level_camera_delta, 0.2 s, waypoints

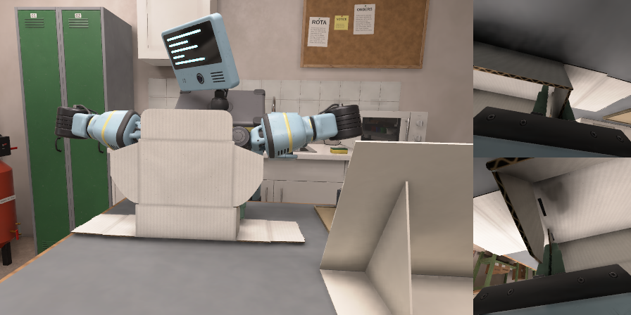R -223 247 728, -3 80 -60, 100 0 -6, 2. L 7 267 763, -2 86 -51, 100 0 -3, 16. Base. Camera 300, 0 15 99, 100 -2 0

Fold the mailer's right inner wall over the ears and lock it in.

R500504500499500500498 L500509491500500500500 B500500500
